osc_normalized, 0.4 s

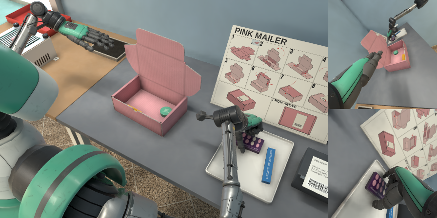R 581 -375 18, 0 -34 -94, 100 4 -1, 52, tips 15 1 124, 15 93 125, 6 44 75, -10 40 66, -22 39 60. L 531 257 181, 8 -23 -97, -33 91 -25, 29, tips 56 -104 74, 27 -143 97, 4 -154 102, -18 -145 97, -40 -124 85. Base. Camera -38 -479 783, 57 40 -72, 54 -84 -5

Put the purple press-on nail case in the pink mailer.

[0.000, 0.000, 0.000, 0.000, 0.000, 0.000, 0.13, -0.001, 0.044, 0.004, -0.003, -0.038, -0.004, 0.000, 0.000, 0.000, 0.000, 0.000, 0.000, 0.000, 0.000, 0.000, 0.000, 0.000, 0.000, 0.000, 0.000, 0.000, 0.40, 0.000, 0.000, 0.000, 0.000, 0.000, 0.000, 0.000, 0.000, 0.000, 0.000, 0.000, 0.000, 0.000, 0.000, 0.000, 0.000, 0.000, 0.000]
